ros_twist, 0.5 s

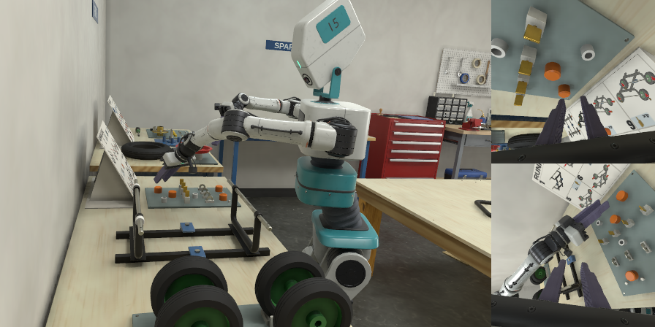R 464 -183 245, 33 77 -54, -26 -48 -84, 31. L 662 -143 72, 55 -44 -71, 62 79 -1, 31. Base. Camera 292 1504 533, 2 -98 -22, -100 -4 8

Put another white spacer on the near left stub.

right_twist: {linear: {x: 0.000, y: -0.001, z: 0.000}, angular: {x: 0.00, y: 0.00, z: 0.00}}
right_gripper: {position: 0.031}
left_twist: {linear: {x: 0.000, y: -0.002, z: 0.000}, angular: {x: 0.00, y: 0.00, z: 0.00}}
left_gripper: {position: 0.031}
cmd_vel: {linear: {x: -0.084, y: -0.004}, angular: {z: 0.221}}
